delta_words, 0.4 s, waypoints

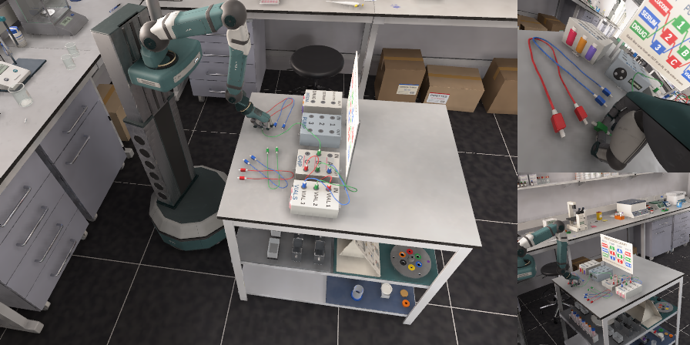R -35 1177 1271, 2 100 7, 96 0 -27, 3, tips 17 32 106, 18 58 107, 6 43 70. Base. Camera 1173, -4 76 65, 100 5 0

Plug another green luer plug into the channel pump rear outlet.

R right 0 tipaway 10 cw 15 tipright 4 close 1t500500499i500500500m500500500 B500500500
